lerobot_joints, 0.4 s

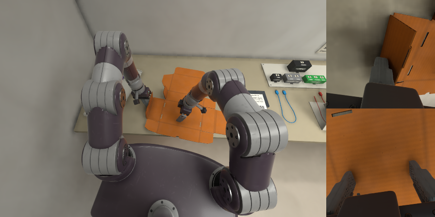R joints -20 41 50 67 41 22 -108, 432 3 18, 0 26 -97, 100 -1 0, 94. L joints 11 54 14 97 34 26 -44, 435 208 45, -6 -27 -96, 1 -96 26, 0. Torso joints 746. Base. Camera 5 15 823, 47 10 -88, 22 -98 0
{"right_j1.pos": -19.8, "right_j2.pos": 40.7, "right_j3.pos": 50.1, "right_j4.pos": 67.3, "right_j5.pos": 41.3, "right_j6.pos": 21.5, "right_j7.pos": -108.4, "right_grip.pos": 100, "left_j1.pos": 11.3, "left_j2.pos": 53.7, "left_j3.pos": 13.7, "left_j4.pos": 96.9, "left_j5.pos": 34.5, "left_j6.pos": 26.1, "left_j7.pos": -43.6, "left_grip.pos": 0, "t1.pos": 745.7, "forward.pos": 0.0, "left.pos": 0.0, "turn_left.pos": 0.0}

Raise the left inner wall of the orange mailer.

{"right_j1.pos": -19.9, "right_j2.pos": 41.4, "right_j3.pos": 51.0, "right_j4.pos": 66.1, "right_j5.pos": 42.7, "right_j6.pos": 21.1, "right_j7.pos": -109.8, "right_grip.pos": 100, "left_j1.pos": 9.3, "left_j2.pos": 50.9, "left_j3.pos": 13.6, "left_j4.pos": 99.0, "left_j5.pos": 34.1, "left_j6.pos": 26.5, "left_j7.pos": -41.0, "left_grip.pos": 0, "t1.pos": 745.1, "forward.pos": -0.1, "left.pos": -0.1, "turn_left.pos": 0.0}
